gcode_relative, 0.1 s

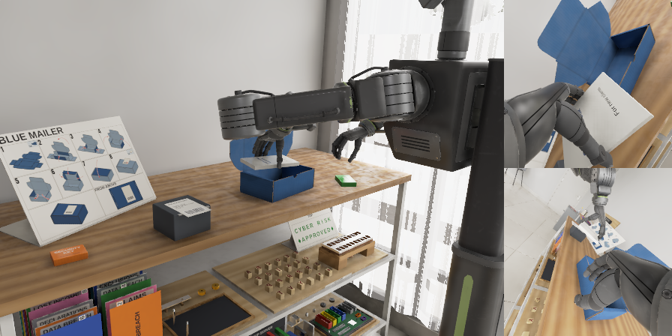R 429 -129 143, 10 28 -95, 33 90 30, 34, tips 12 16 104, 17 63 106, 3 63 105, -10 63 102, -23 65 92. L 481 163 162, 5 13 -99, -96 27 -1, 81, tips 12 19 99, 17 -96 101, 4 -95 102, -10 -94 101, -24 -88 86. Base. Camera -423 985 487, 74 -61 -27, -63 -77 2

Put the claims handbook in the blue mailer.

T1 G91 G1 X0.0 Y0.0 Z0.0 A0.0 B0.0 C0.0 S34.0
T2 G91 G1 X14.9 Y-18.3 Z-4.3 A0.0 B-0.2 C2.5 S80.6
